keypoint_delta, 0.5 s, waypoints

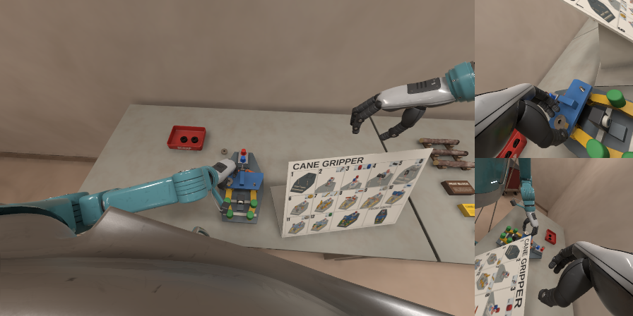R 317 312 276, 0 100 1, -89 0 45, 44, tips 15 17 124, 24 76 125, 7 76 125. L -30 545 259, 6 100 8, -48 10 -87, 35, tips 15 -22 124, 24 -72 125, 7 -71 126. Base. Head 16 57. Camera 1424, 0 84 54, 100 0 0

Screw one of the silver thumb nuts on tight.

R500500500497500502505500498t500500500i500500500m500501500 L510508496520501497442499517t500500500m500500500
